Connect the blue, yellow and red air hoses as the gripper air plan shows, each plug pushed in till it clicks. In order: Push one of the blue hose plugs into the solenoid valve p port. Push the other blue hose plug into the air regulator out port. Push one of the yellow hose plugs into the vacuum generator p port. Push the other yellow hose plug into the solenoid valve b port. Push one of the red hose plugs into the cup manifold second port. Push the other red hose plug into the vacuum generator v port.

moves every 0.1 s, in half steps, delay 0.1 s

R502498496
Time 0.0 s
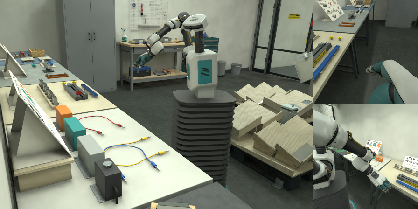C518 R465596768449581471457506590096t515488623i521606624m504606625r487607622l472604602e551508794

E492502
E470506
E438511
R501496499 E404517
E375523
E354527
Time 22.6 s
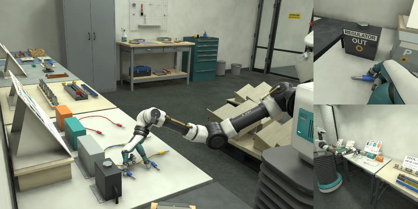C518 R485647490527586456414500449062t515494625i515599625m506543574r490540566l478540559e570624528

hold
hold
hold
R500494498500500502500t500504500i500494500
R497494495t500510498i500488495
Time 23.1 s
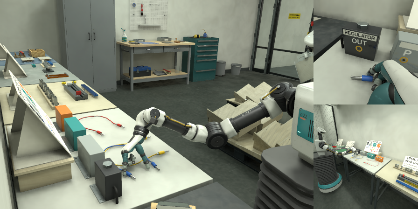C518 R485647490527586456414500449062t515494625i515599625m506543574r490540566l478540559e570624528

R494492493502498502500t500510496i500489494
R494492493502496502500t500509492i500488484
R494492493503494504500t501511486i501489486
R494496493503492505500t501510486i501489490
R494496493505492505500t501512490i501490497
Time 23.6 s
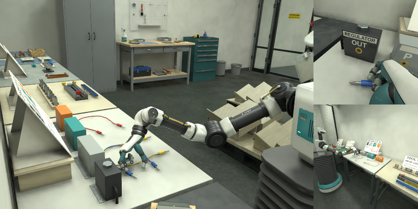C518 R483646489526587457415500447037t516510617i516579611m506543574r490540566l478540559e568622526

R494494493505492505500t501512495i501494499
R494496493505492505500i501494499
R494494493506492507500i500499499
R494496493505492505500t500500499i501495498m500500499r500500499l500500499
R494496493505490505500t499498500i500497500m500501500r501500500l500499500
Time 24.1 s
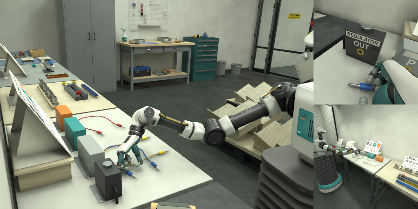C518 R481646488525589463419498441016t517525606i517569607m506543574r490540566l478540559e566618523

R494496493503490505500t500501500
R494496493504492507500t501503500m500500501r500500501
R494496493503492505500t500502500i500498500
R494500493505494505500t501508497i502491496m500500498r499500498l501501498
R494502493505494503500t500502500i500500501m500500499r499500500l501500500
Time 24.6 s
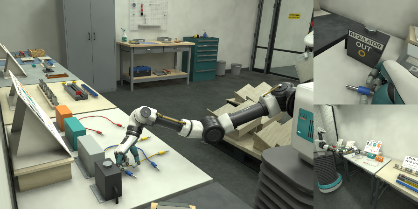C518 R479646487524591467424497435013t517527606i517566607m506544575r490540566l478539559e563613521

R494506493503496504500i499502501r500500501
R494506493501496504500i499505502m500500501r500500501l500500501
R497508495
R499508496
R502506498
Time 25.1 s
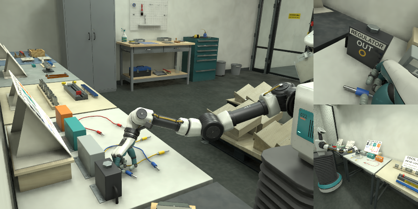C518 R476648485523593470427496432011t517529606i518566608m506544574r490540566l479539559e561609518

R502506498
R504506499
R504504499
hold
R504500499
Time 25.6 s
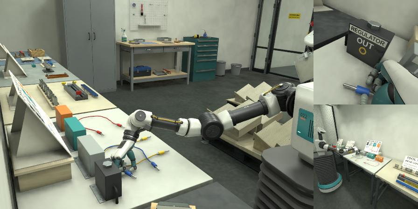C518 R476651485523593470427496432011t517529606i518566608m506544574r490540566l479539559e561609518

hold
hold
hold
Rt500499500
hold
R506496499
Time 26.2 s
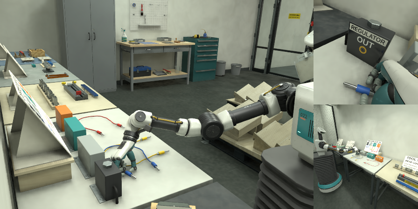C518 R476651485523593470427496432011t517529606i518566608m506544574r490540566l479539559e561609518

Rt500500501
hold
hold
hold
hold
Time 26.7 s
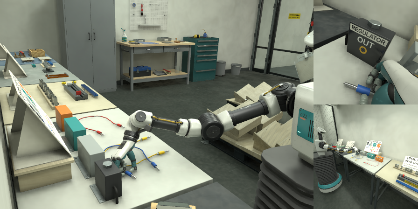C518 R476651485523593470427496432011t517528607i518566608m506544574r490540566l479539559e561609518

Rt500505500i500495500
R504494499
Ri501495500
Ri501495500
Ri501495500
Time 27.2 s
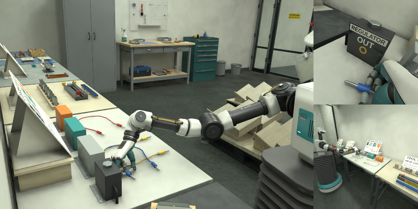C518 R476651485523593470427496432005t518533607i518561608m506544574r490540566l479539559e561609518

Rt500498499i500499499
Rt500501498i500498498m500500498r500500498l500500499
Rt501505497i501497497m500500497r500500497l501500497
Rm500500497
Rt501506498i501495498m500500497r500500497l501501497
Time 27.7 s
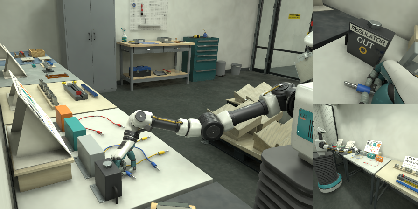C518 R476651485523593470427496432003t518533606i519559607m506544572r490540564l479539558e561609518

Rm500500497r500500497
Rm500500497l501500498
Ri500494498m500500497r500500497l500500498
R504490499t501510495i501490495m500500497l500500498
R504478499t502517491i503484491m500500497r500501498l500501498
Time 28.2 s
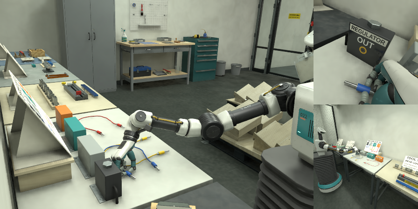C518 R476651485523593470427496432002t518534606i518558607m507544567r490540560l479540554e561609518

R507462503500504500500t502519489i504483489m500500497r500501498l500501498
R509444513498512498500t502519489i504482489m500501498r500501498
R508442521495522497500t502519489m500501498r500501498l500501499
R503446526493530493500l500501499
R499460527491536494500r500501499
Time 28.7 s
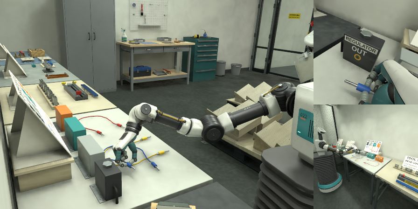C518 R477642487521592467422496438002t518534606i518558608m507545564r490541557l478541552e563613521

R495468526489538494500
R495476524491540496500
R492478522491540496500i504482488r499501499
R494480520491540498500
R495482517493540497500
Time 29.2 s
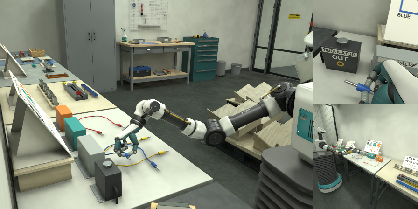C518 R474635493511588453405496469002t518534606i518558608m507545563r490542556l478542551e567620526

R497486515495540497500
R498488513495540497500
R500492512498540498500
R502494510500540498500
R502496510502542498500
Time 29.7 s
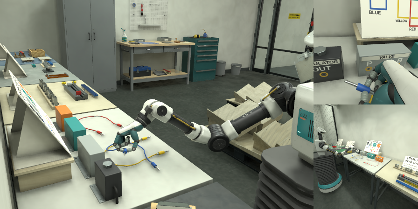C518 R473633497497586449400497502002t518534606i518558608m507545563r489543556l478542551e571626526

R502498510504542497500
R504500509504540497500
R504502507505540497500
R506504509505540497500
R506504509505540497500
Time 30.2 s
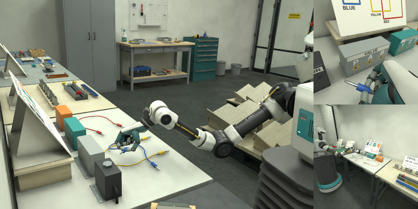C518 R472633500482587454407499536002t518534606i518558608m507545563r489543556l478542551e575630520

R506506511507540494500
R504506509507540494500
R502508508507540494500
R500510508507540494500
R497512507507540494500
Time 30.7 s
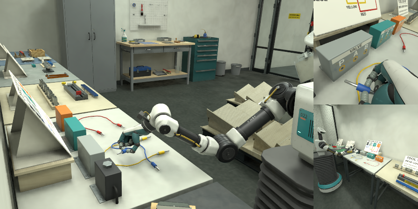C518 R472636503472590466423500564002t518534606i518558608m507545563r489543556l478542551e576631511

R495512505507540493500
R488514500505536495500
R480516494505532495500
R478516490504522497500
R482510489502512498500
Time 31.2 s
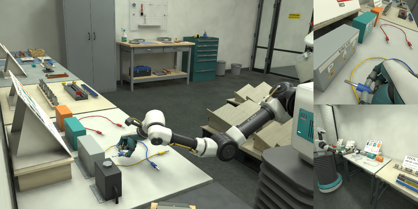C518 R469640504469593479446500584002t518534606i518558608m507545563r489543556l478542551e573625504

R488506492
hold
hold
hold
hold
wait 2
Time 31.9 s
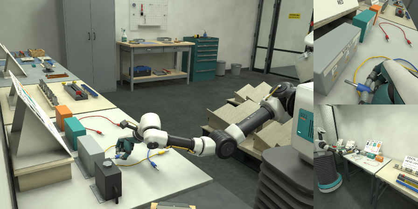C518 R466642503469593481448500586002t518534606i518558608m507545563r489543556l478542551e571621502

R502496500
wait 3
R495496497502502500500
R489498494502502498500
R484500491502502498500
R484500489502502498500
R484498489
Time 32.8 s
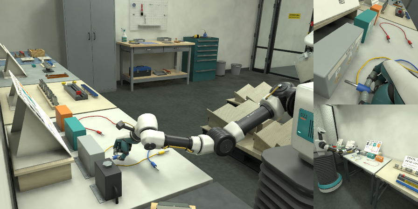C518 R464642502470593482449500586002t518534606i518558608m507545563r489543556l478542551e569618501

R485494487
R485494489
R487496488498500502500
R486494491494500511500
R488498490490500520500
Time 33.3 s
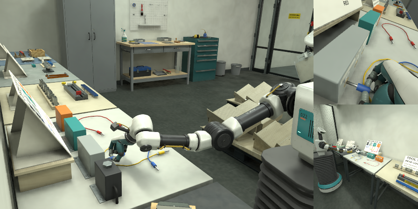C518 R460643500470594482450500586002t518534606i518558608m507545563r489543556l478542551e566611499

R490498492485500527500
R490496492484500530500
R485494489486500523500
R478494484
R474494481
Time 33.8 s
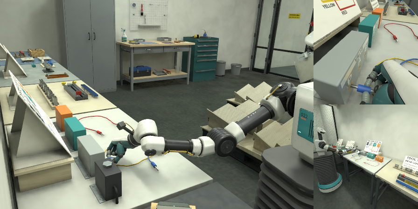C518 R456643498453584473450500587002t516534606i518558608m507545563r489543556l478542551e570619501

R472494481
R474494483
R476494484498498502500
hold
hold
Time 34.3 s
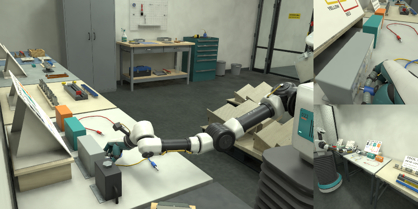C518 R453643495452583472450500587002t514535605i518558608m507545563r489543556l478542551e567613499

hold
R495494497t506517491i504483489m500500501r500500501
R500494500t505508497i502492495m500500502r501498503l500500502
R502494500t504498500i500504499m500500506r501498505l501497505
Rt504493502i499508500m500499507r500498508l501497507
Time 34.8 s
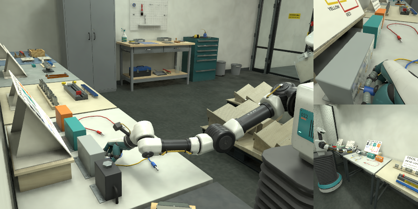C518 R453643495452583472450500587002t514534605i519558608m507545564r490541558l478542552e567614500

R504494501t503493502i498508500m500499506
R511496506502500498500t502494502m500500505r500500504l500500504
R520498510501500496500t500499500i500501500m499500505r500500503
R525498511501498496500m499500506
R527498513503498495500m499500506r500500501
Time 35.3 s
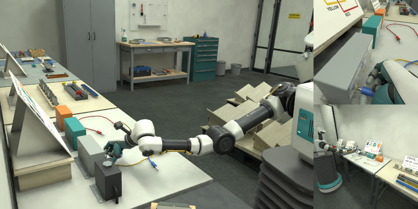C518 R454642497453584472450500586013t518527607i517566608m506544573r490540566l478539559e568616500

R527494513m500500502
R522494510502500498500
R518494507502498498500m500500498
hold
Rm500500499
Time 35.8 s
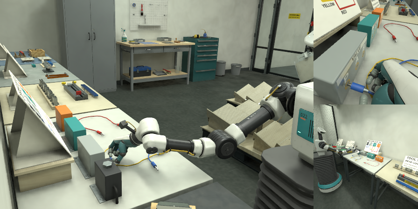C518 R459642499455585473448500586012t518528607i518566608m506544575r490540566l478539560e571621502

hold
R504496499
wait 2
R502496500t500505499i500495500
hold
Rt500504500i500495500
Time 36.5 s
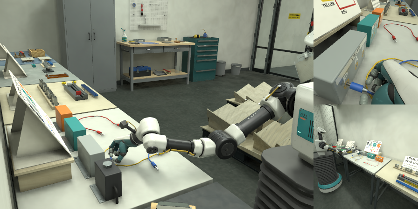C518 R459642499456585473448500586008t517530606i518564608m506543574r490540566l478539560e571622502

Rt500502500i501495500
Ri501495500
Rt500502500i501495500
Rt500503500i500495500
Rt500502500i499500500
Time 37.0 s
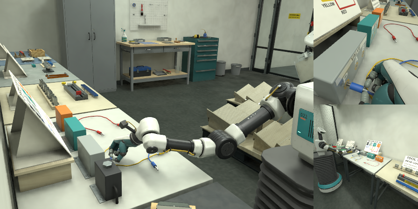C518 R459642499456585473448500586002t517534606i519557608m506543574r490540566l478539560e571622502

Rt501502498i501497497m500500499r500500499
Rt501504497i501494496m500500497r500500497l501500497
Ri501494497
Rm500500497r500500497
R502496498i501496499m500500497r500500497l501500497
R499496494m500500497r500500497
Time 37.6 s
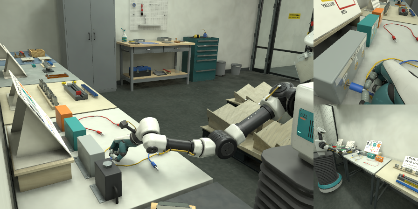C518 R459642499456585473448500586000t518535605i519555607m506543571r490540563l479539557e571622502

R494496491m500500497r500500497
R487496488t501505498i501495498m500500497r500500497l500500498
R483496485t501506497i501494497m500500497l500500498
R478496480t501508497i501493497m500500497r500501497
R478496482t501509496i501492496m500500497l500501498
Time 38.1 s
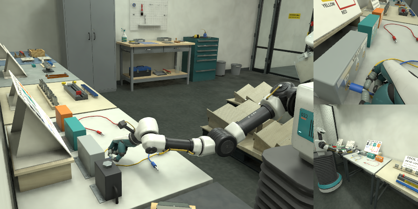C518 R458642499456586473449500586000t518535605i519554607m506543566r490540559l479539553e570619501

R482496483t501510495i501491495m500501498
R485496485r499501499
Rm500501499l500501499
Rr499502499
hold
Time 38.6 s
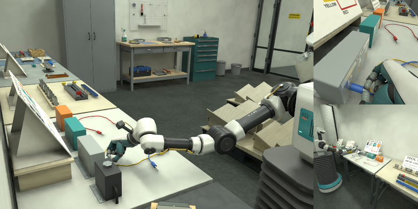C518 R457642498456586474449500586000t517535605i519554607m506545563r490542556l478541551e569616501

hold
R494496493t501505498i501495498
R502496500t500500501i500499500r500499500
R502496500t500498500i500502500
R504494499t500495501i500504500
R506486501t500492500i499511501m500500502r500499502l500499501
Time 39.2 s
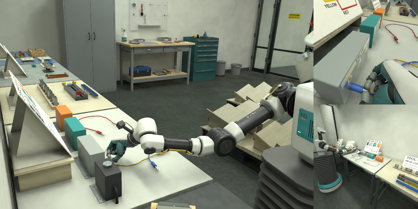C518 R457642498456585473448500586000t517534605i519554606m506545563r490542556l478541551e569619501

R513472504t500492501i498513502m500499507r500499504l500499503
R520456510500494500500t500497500i498509501m500498508l501498506
R525446513500486500500i499502500m500499507r500500506
R526448517500474502500t501502500i500499500m500500505r500500505
R526462515500466502500r500500504l500500502
